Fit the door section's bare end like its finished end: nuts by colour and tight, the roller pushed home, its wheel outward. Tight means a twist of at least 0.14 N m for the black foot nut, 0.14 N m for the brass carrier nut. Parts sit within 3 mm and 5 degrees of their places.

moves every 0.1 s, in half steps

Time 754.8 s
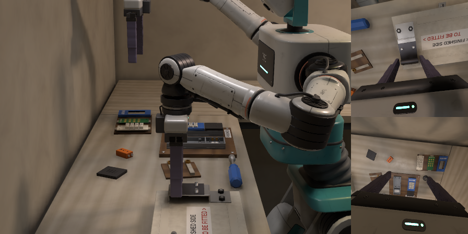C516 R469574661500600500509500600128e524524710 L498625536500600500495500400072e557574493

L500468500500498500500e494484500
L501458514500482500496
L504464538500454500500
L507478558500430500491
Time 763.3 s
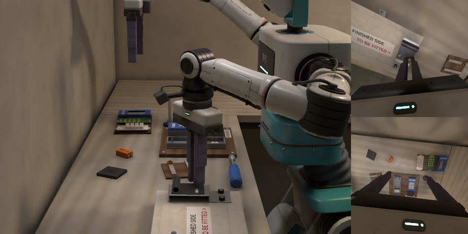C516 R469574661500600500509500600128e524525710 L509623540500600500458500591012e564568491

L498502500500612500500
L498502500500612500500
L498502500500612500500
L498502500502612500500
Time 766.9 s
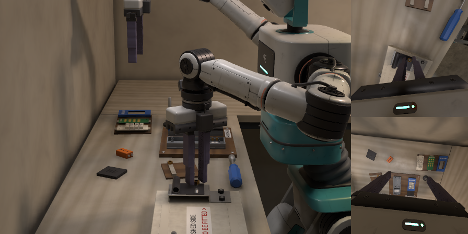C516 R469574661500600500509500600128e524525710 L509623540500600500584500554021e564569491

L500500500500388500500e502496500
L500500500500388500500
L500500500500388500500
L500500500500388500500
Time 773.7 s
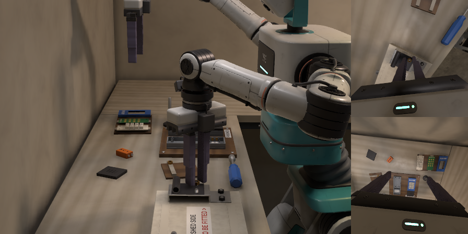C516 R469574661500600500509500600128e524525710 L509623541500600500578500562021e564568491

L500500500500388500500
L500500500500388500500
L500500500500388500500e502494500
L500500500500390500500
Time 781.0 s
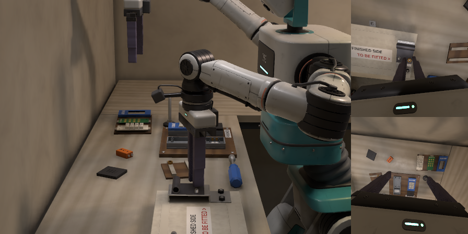C516 R469574661500600500509500600128e524525710 L509623540500600500465500594021e564568491

L500500500500388500500
L500500500500388500500
L500500500500388500500e500492502
L500500500500392500500
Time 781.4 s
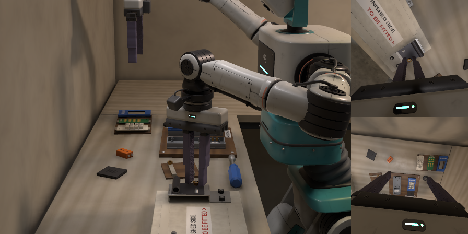C516 R469574661500600500509500600128e524525710 L509623540500600500407500537021e564568491

L500500500500410500500
L500500500500434498500
L500500500500464500500
hold
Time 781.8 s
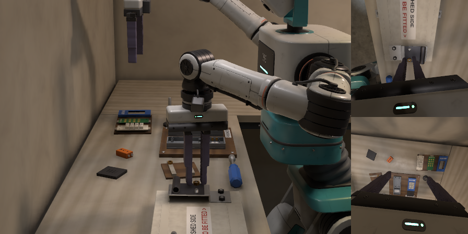C516 R469574661500600500509500600128e524525710 L509623540500600500401500487021e564567491

hold
L500500500500500498479
hold
hold
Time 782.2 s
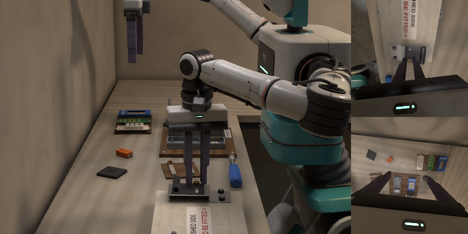C516 R469574661500600500509500600128e524525710 L509623540500600500401500486021e564567491

L500500500
hold
hold
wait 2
L498500500500548502500
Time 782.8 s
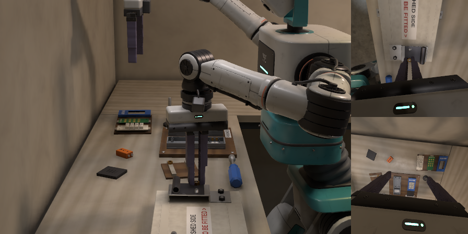C516 R469574661500600500509500600128e524525710 L509623540500600500401500486012e564567491

L498500500500594502500
L498500500500610502500
L498500500500610502500
L498500500500612502500
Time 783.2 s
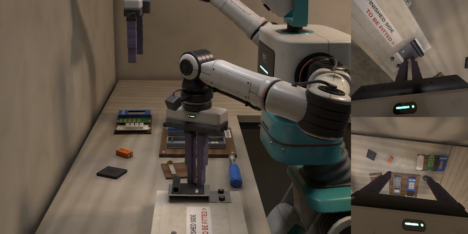C516 R469574661500600500509500600128e524525710 L509623540500600500418500558012e564568491

L498500500500612502500e506496498
L498500500502612502500
L498500500502612500500
L498500500500612500500
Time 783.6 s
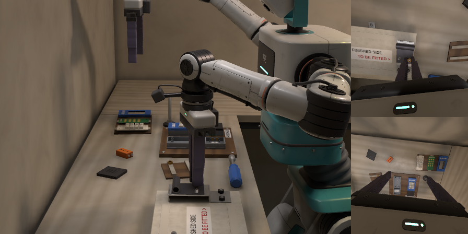C516 R469574661500600500509500600128e524525710 L509623540500600500489500599012e564568491

L498500500500610502500
L498500500500610502500
L498500500500612502500e502498500
L498500500500612500500
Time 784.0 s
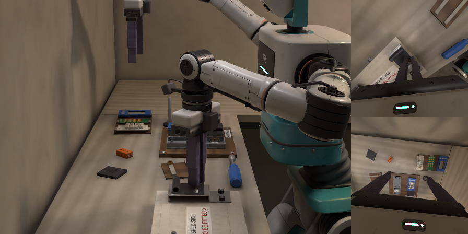C516 R469574661500600500509500600128e524525710 L509623540500600500566500575012e564569491

L498500500500612500500
L498500500502612500500
L498500500502612500500
L498500500500610502500e502498500
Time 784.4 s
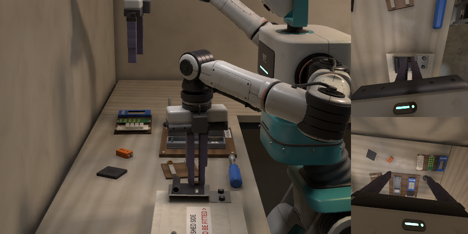C516 R469574661500600500509500600128e524525710 L509623540500600500600500501012e564569491

L498500500500610502500
L498500500500612502500
L498500500500612500500
L498500500500612500500
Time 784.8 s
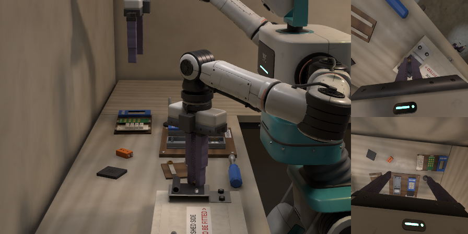C516 R469574661500600500509500600128e524525710 L509623540500600500568500427012e564569491

L500500500500612500500e502498500
L500500500500612500500
L500500500500608500500
L498500500502590500500
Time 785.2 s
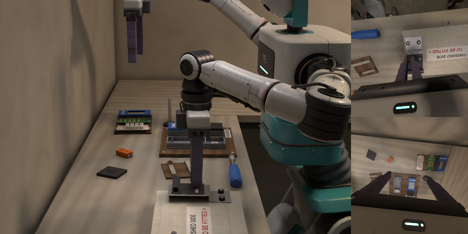C516 R469574661500600500509500600128e524525710 L509623540500600500492500400012e564569491

L498500500502566500500
L500500500500536502500
L500500500500512502510
L500500500500502500509
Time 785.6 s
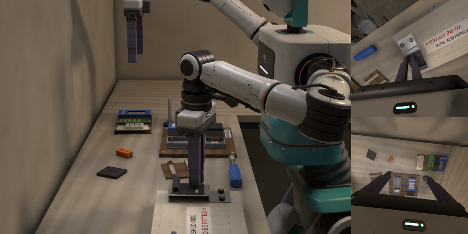C516 R469574661500600500509500600128e524525710 L509623540500600500462500408012e564570491

hold
hold
L500500500500492500500
L500500500500452500500e502494500
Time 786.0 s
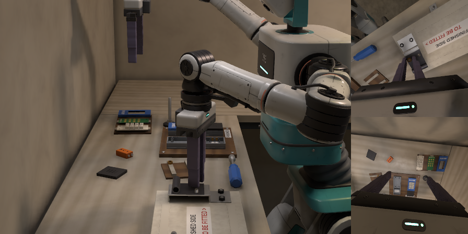C516 R469574661500600500509500600128e524525710 L509623540500600500464500407021e564570491

L500500500500412500500
L500500500500392500500
L500500500500388500500
L500500500500388500500
